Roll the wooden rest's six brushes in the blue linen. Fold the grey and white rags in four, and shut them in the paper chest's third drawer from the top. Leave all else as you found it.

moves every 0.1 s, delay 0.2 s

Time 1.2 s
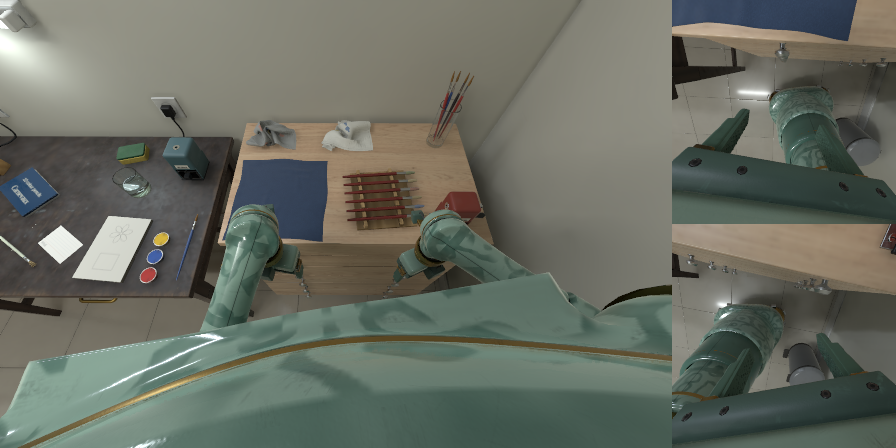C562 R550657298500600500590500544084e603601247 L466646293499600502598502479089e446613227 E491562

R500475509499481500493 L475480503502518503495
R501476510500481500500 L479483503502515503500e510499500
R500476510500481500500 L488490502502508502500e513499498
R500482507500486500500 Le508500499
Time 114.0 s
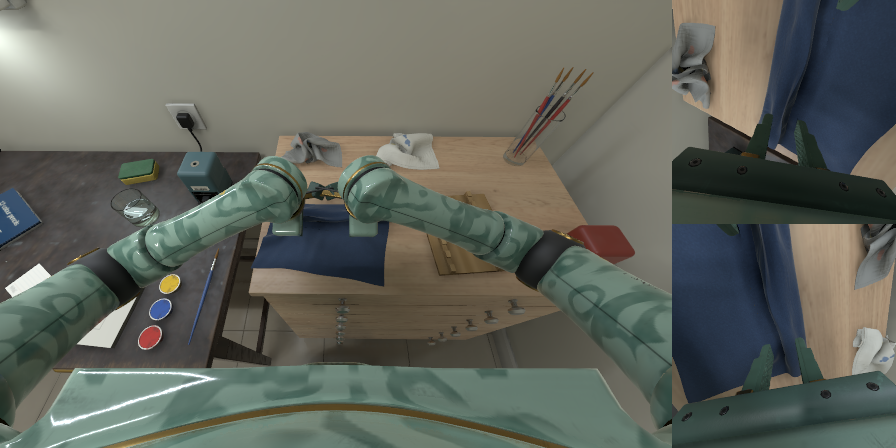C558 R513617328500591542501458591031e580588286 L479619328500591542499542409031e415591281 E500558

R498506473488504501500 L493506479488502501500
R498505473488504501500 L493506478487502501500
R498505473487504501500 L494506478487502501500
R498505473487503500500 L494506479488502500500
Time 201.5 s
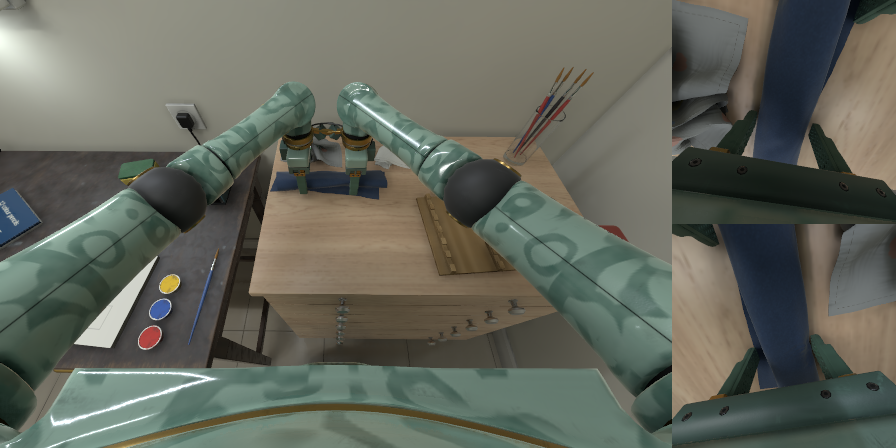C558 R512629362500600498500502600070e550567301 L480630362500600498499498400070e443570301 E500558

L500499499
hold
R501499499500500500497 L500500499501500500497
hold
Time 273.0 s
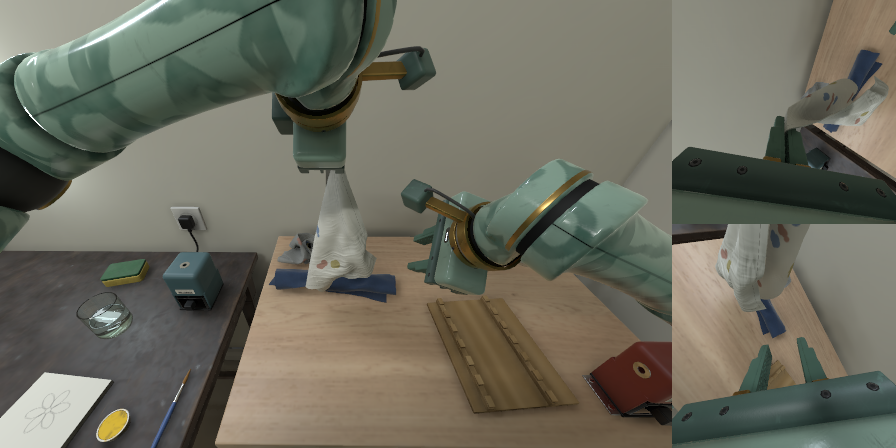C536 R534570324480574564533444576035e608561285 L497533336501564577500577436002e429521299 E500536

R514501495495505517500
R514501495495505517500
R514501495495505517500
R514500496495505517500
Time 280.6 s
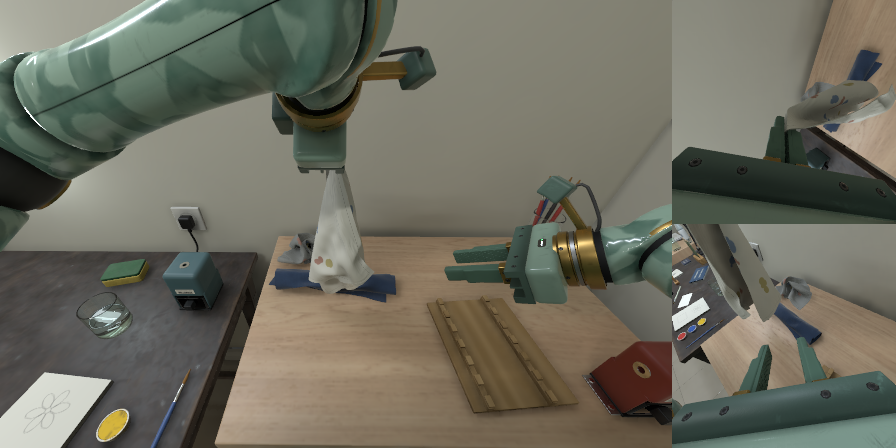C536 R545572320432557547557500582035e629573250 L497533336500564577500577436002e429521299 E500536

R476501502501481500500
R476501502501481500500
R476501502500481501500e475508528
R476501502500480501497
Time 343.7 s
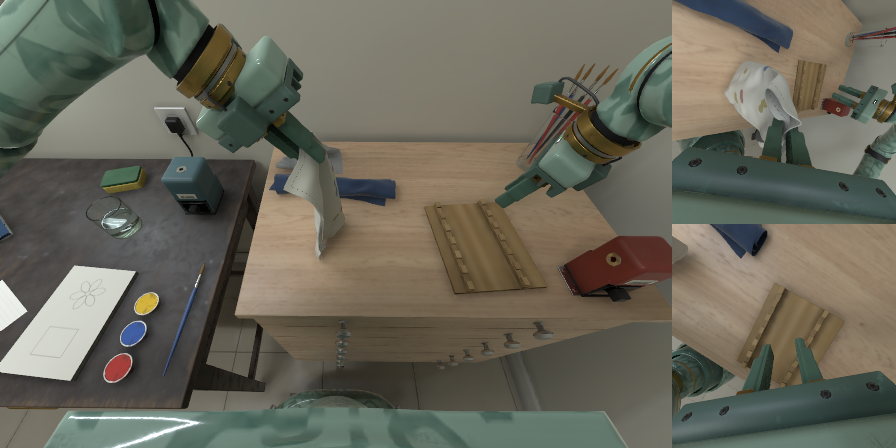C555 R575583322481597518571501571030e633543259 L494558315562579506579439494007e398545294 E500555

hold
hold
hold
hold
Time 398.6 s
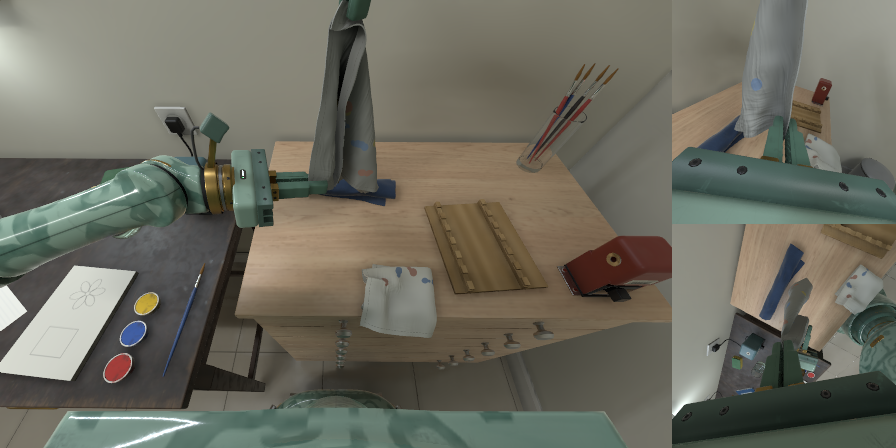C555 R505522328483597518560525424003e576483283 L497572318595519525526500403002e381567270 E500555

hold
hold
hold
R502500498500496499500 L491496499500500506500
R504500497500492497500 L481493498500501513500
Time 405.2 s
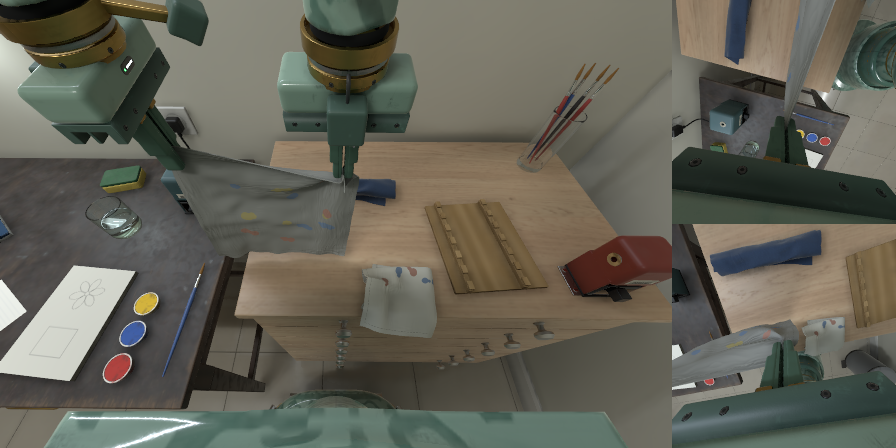C555 R503557308500599514600500499003e575499295 L452554308500599511499511401002e385514279 E500555

R500506492498500500500 L500506493498500500500
R500506493498500500500 L500506493498500500500
R500506494 L500506494
R501506498499500500500 L500507498
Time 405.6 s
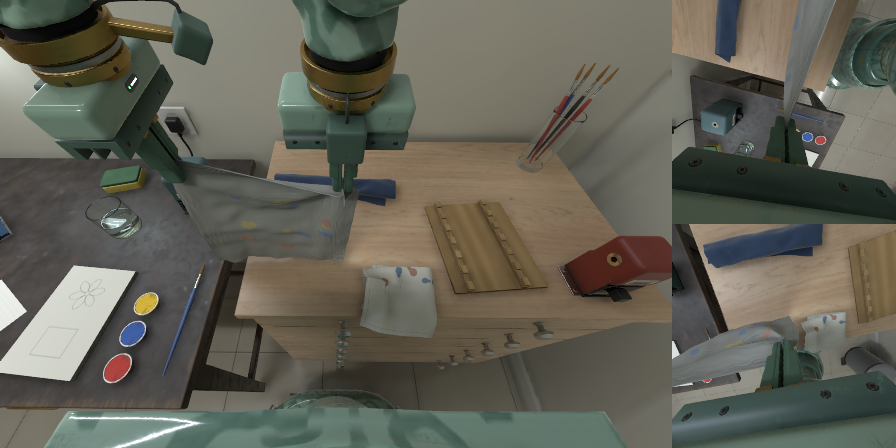C555 R503560305500599512600500499003e575500295 L452557306500600508500508400002e385515279 E500555

R501507503 L500507503501500500500
R500508507 L500507506502500500500
R500508508 L500508508503500500500
R500508509 L500509510504501500500
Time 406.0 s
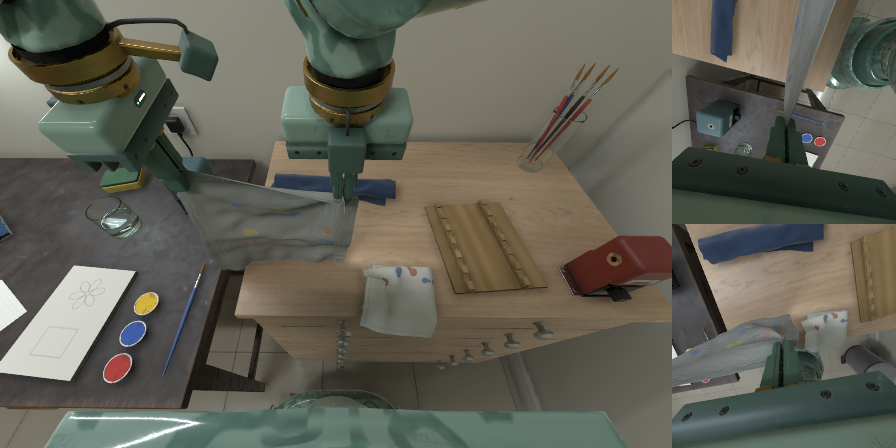C555 R503563305499599510600501499003e575501296 L452560306500600508500508400002e384517279 E500555

R500509512 L500508512504501500500
R500509513 L500508513505500500500
R501509514 L500509513505500500500
R501509514 L500509513505500500500
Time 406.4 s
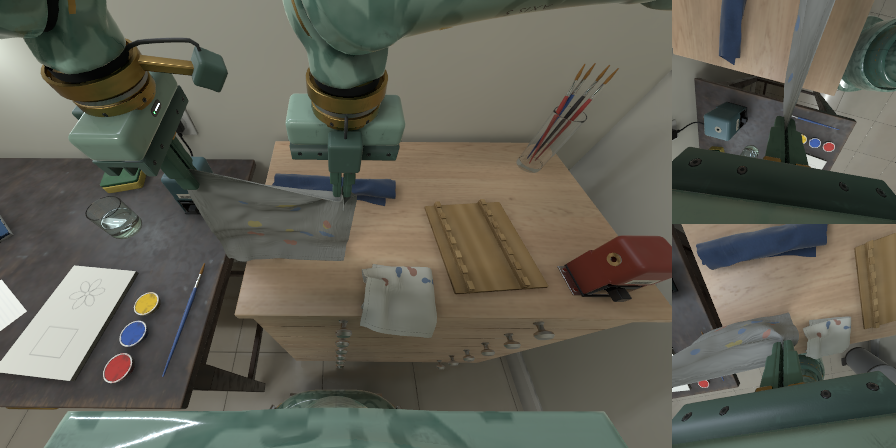C555 R503567310500599510600501499003e575505298 L452564310500599513499513401002e384520280 E500555

R500510513 L500509513505500500500
R500513513 L500512514505500500500
R500516514 L500516514505500500500
R500517515 L500517514504500500500
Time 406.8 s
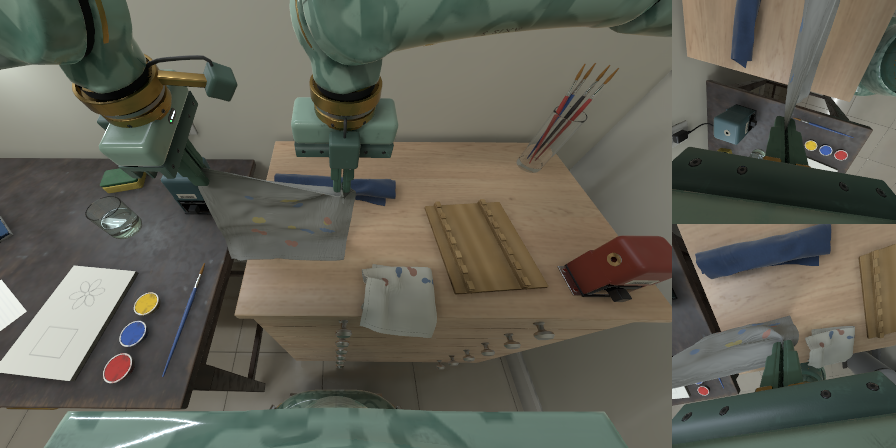C555 R503571316500599510600500499003e575509300 L452568316500598520500520402002e384524282 E500555

R500517514 L500517514504500500500
R501517513 L500517514504500500500
R501517514e498517505 L500517515505500500500
R500518514e498519505 L500517515505500500500
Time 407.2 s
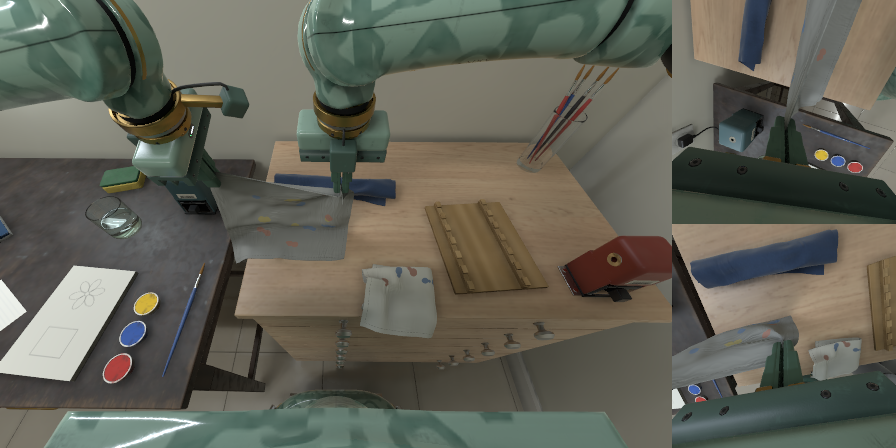C555 R503578322500599510600500499003e574514302 L452576322500597526500526403002e385529283 E500555

R500518514 L500517514504500500500
R500518514 L500517514504500500500
R500517514 L500517514505501500500
R501517515 L500517514505500500500
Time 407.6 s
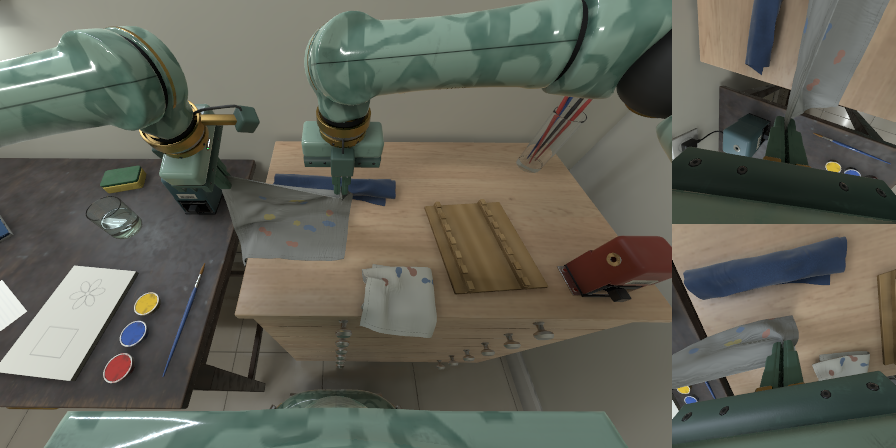C555 R503586328500600510600500499003e573522304 L452583329499595531500531405002e385536284 E500555

R501516514 L500516513504500500500
R500510508 L500510508
hold
L500499499
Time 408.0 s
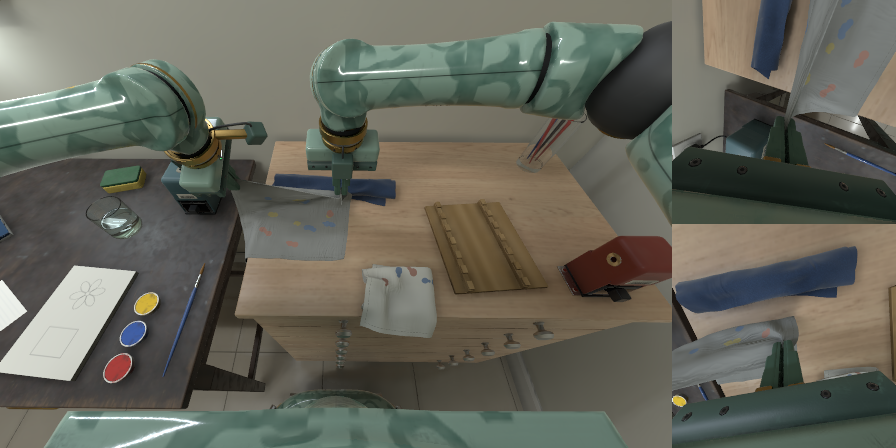C555 R503593334500600510600500499003e571528305 L452590335499593537500537407002e386542285 E500555

hold
hold
hold
L500499499501500500500
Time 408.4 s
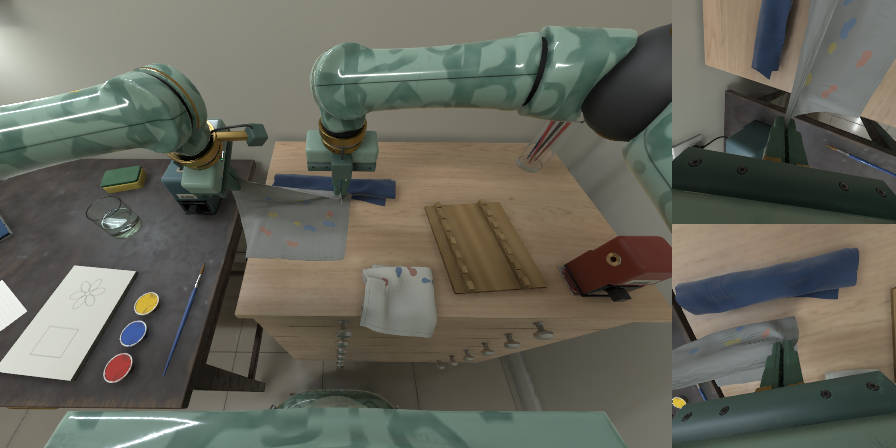C555 R503593334500599510600501499003e571529305 L452591335500593537499537407002e386542285 E500555

hold
hold
hold
hold
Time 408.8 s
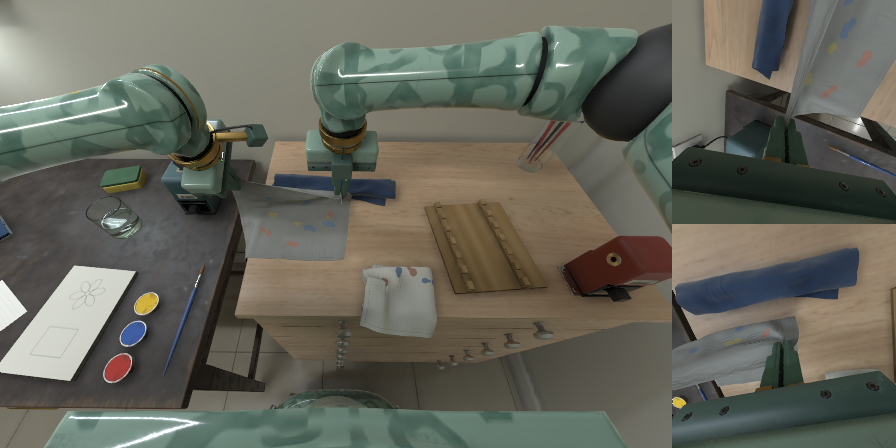C555 R503593334500599510600501499003e571529305 L452591335500593538500538407002e386542285 E500555

R500501494502500500500 L500501495502500500500
R500502489503500500500 L500503490503500500500
R500501487503500500500 L499504487504500500500
R500501487503500500500 L499504488504500500500
R500502487503500499500 L500504488504500500500
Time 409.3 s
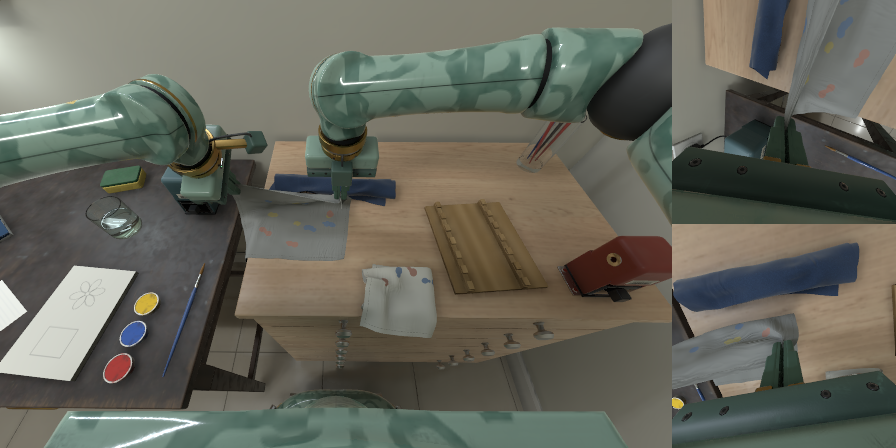C555 R503594332499599513600501499003e572528305 L452592332500592540500540408002e385543284 E500555

R500502487503500499500 L500504488504500500500
R500504487502500500500 L499506488504500500500
R500506488502500500500 L500508488503500500500
R500508489502500500500 L500509489502500500500
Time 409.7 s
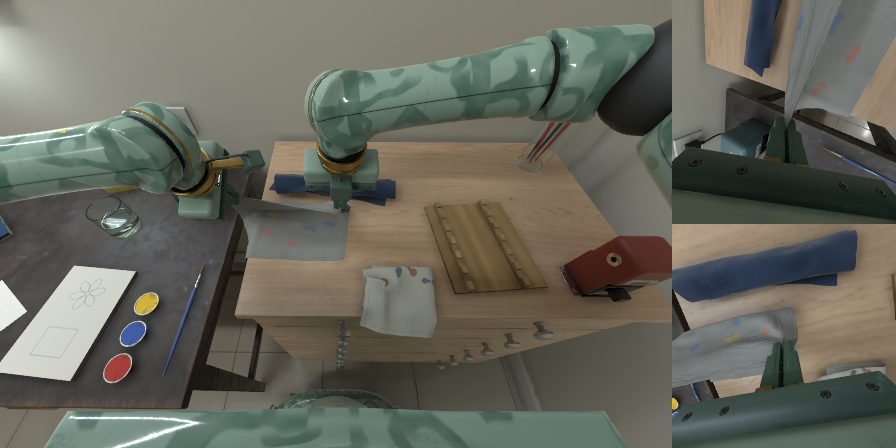C555 R503595326500598518600500499003e573527305 L452594327500589546500546411002e383545281 E500555

R499507489503500500500 L499509490503500500500
R499507488 L499509489503500500500
R500507489502499500500 L500509488503500500500
R500508489502499500500 L500509489503500500500
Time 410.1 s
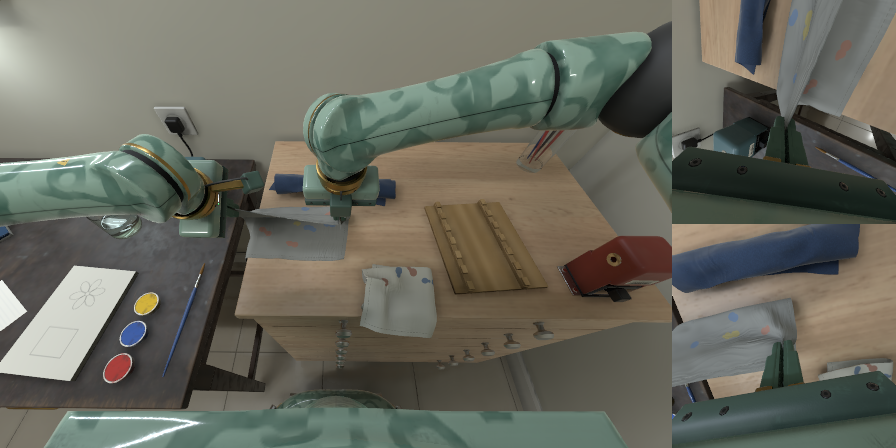C555 R502598322500598521600500499003e573527305 L451598323500587549500549413002e381547279 E500555

R500508489503500500500 L500510490503500500500
R500508490 L500510492503500500500
R500509492502500500500 L500511493
R500510493 L500512494502500500500
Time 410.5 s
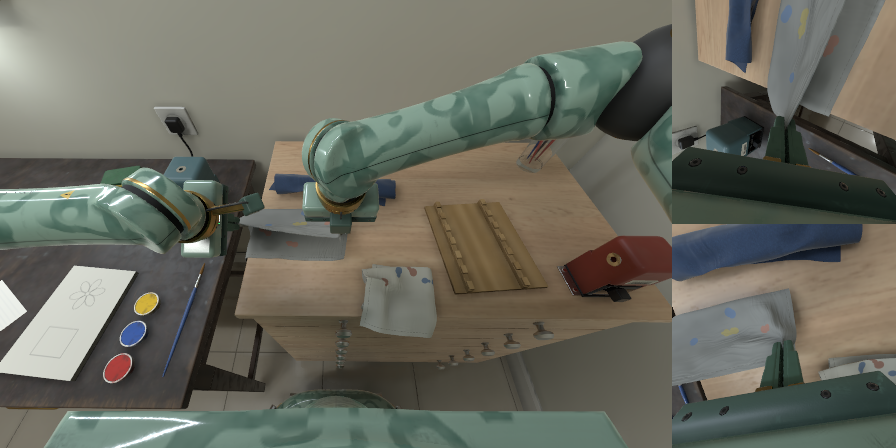C555 R502602317500597524600501499003e572528305 L451602319500585553500553415002e380550277 E500555

R499510493502500500500 L500512494
R499510493 L499512494502500500500
R500510493502500500500 L499511495
R500506495 L500507497
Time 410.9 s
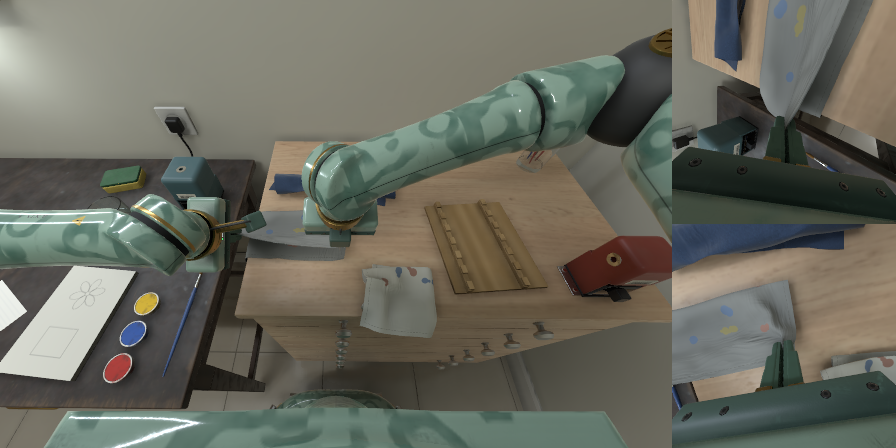C555 R502606315500596527600501499003e571530305 L451607316500584555500555416002e380554276 E500555

R500502498
L500500499
hold
hold
hold
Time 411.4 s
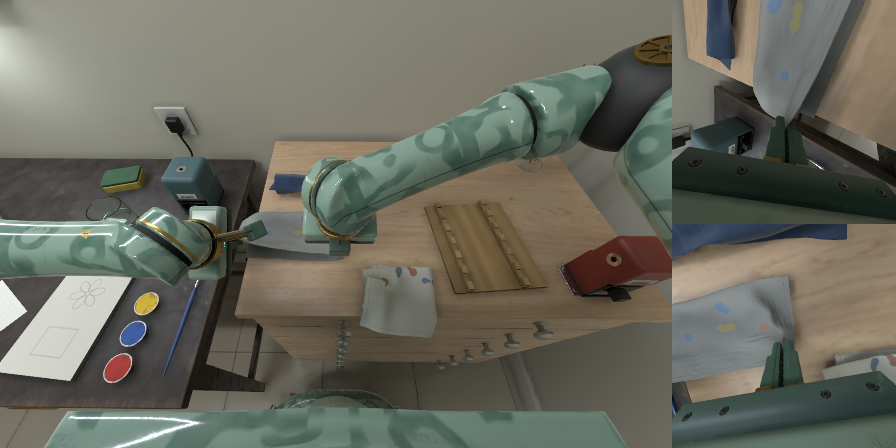C555 R502608313499596528600501499003e570532306 L451609315500583556500556417002e380556275 E500555

hold
R500501499 L500501500
R500504499 L500503500
R500505498 L500505499
R499505498 L500505499
R498504498 L499504499
R497503499 L497503498
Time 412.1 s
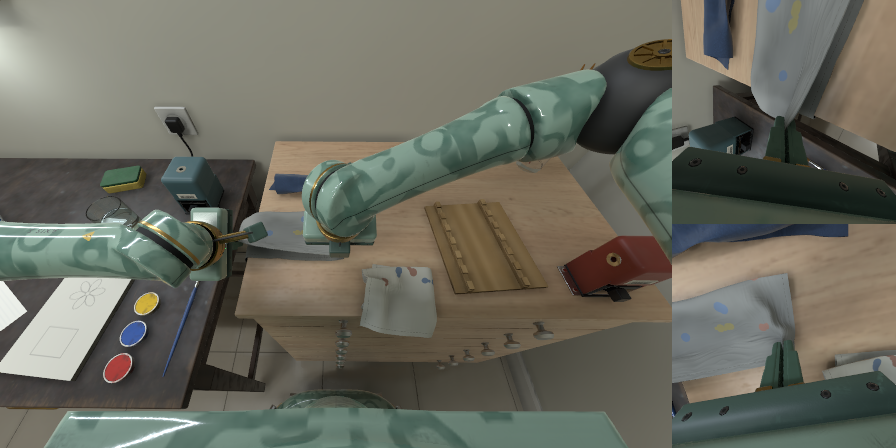C555 R502610313500596528600501499003e570533306 L451611315500583556500556417002e380557275 E500555

R496502500 L496502498
R496502499 L497502498
R497502499 L497502499
R497503499 L496503499
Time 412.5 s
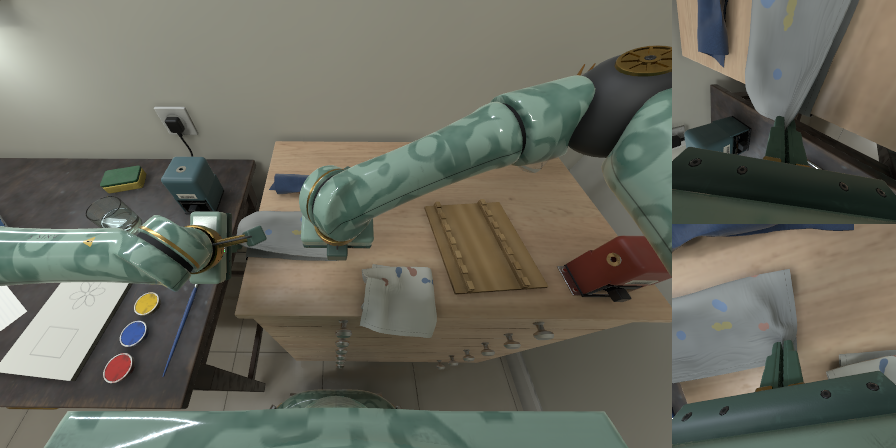C555 R501611313500596528600501499003e569534306 L450612315500583556500556417002e379557273 E500555

R497502499 L497503499
R498502499 L498502499
R499502500 L499502500
R499502500 L499502500
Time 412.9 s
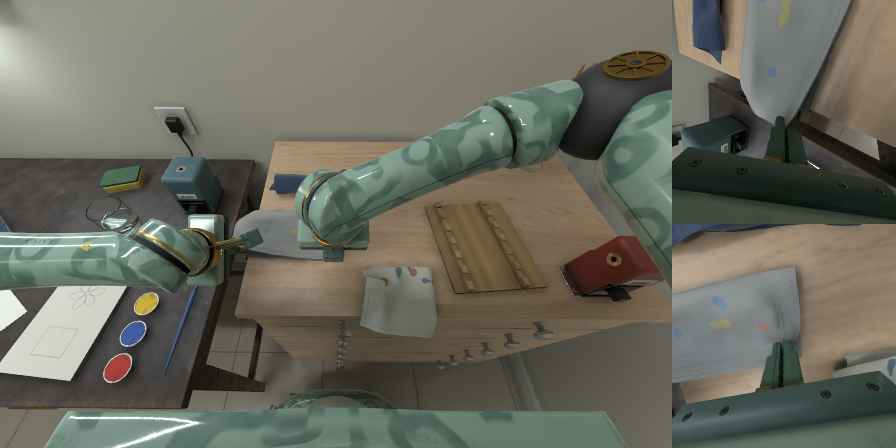C555 R499613312500596528600501499003e567535306 L449614314500583556500556417002e378558272 E500555

R498502499 L499502499
R498502499 L498502498
L499501499
hold
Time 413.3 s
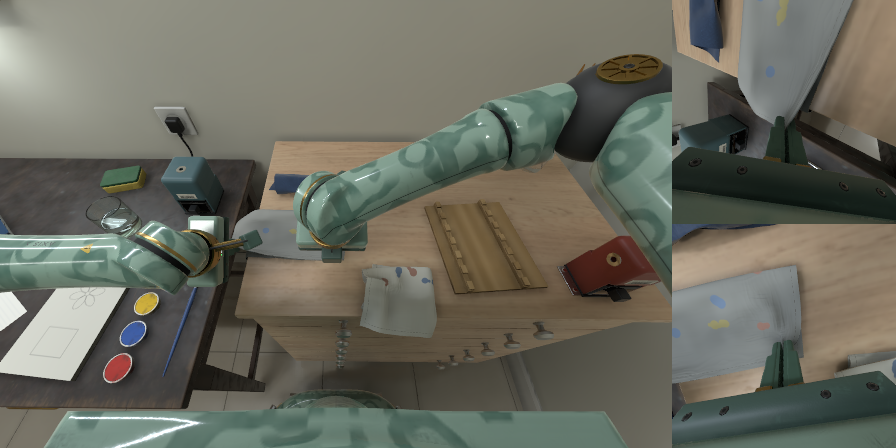C555 R499614312500596528600501499003e566536306 L448615314500583556500556417002e378558271 E500555

hold
hold
R502499500500500499510 L500499500500500500505
R503500500 L500499501500500500508
R503500499500500500500 L500498501
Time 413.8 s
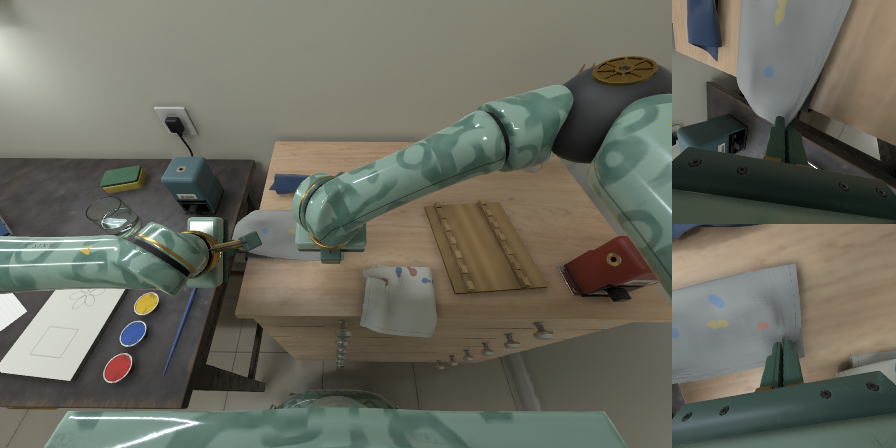C555 R499614312500596528600501499003e566536306 L448615314500583556500556417002e378558271 E500555

R503500499500500500507 L500498501501500500504
R503499500 L500498501
R504499500500500500507 L500499501500500500504
R504500499 L500498502
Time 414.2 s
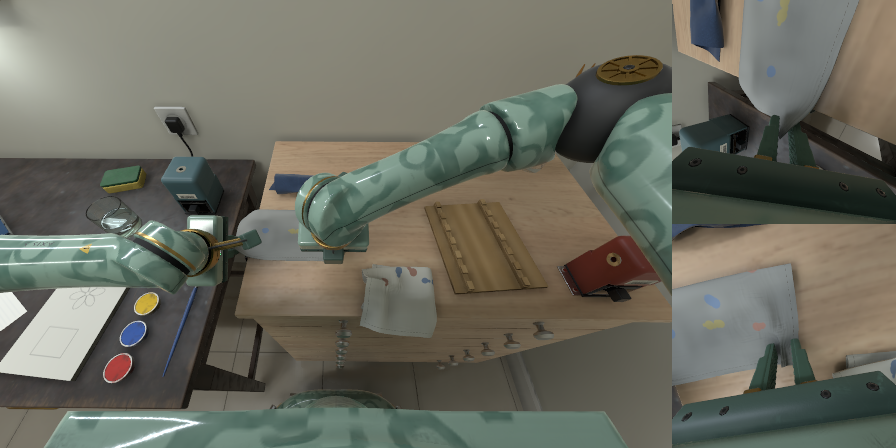C555 R500614312500596528600500499020e567536306 L448615315500583556500556417014e378558271 E500555

R503499499 L500498502
R502495499 L495498501
R501490500 L490498500
R501488500 L487498499
